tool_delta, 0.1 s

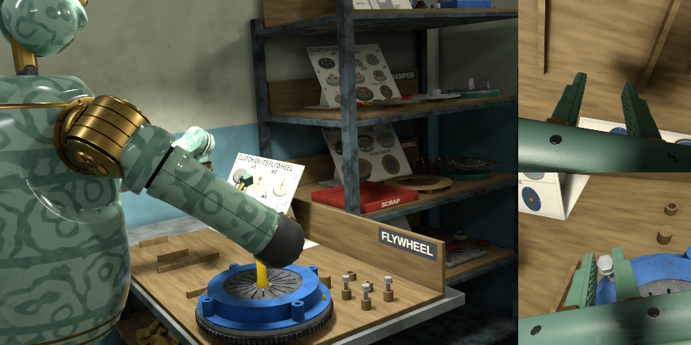R -32 386 1242, 42 58 70, 86 0 -52, 18. L -182 392 1429, -1 100 0, -50 0 86, 40. Base. Camera 577, -1 19 98, 100 7 0

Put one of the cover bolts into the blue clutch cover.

R485457481510500494482 L500500500
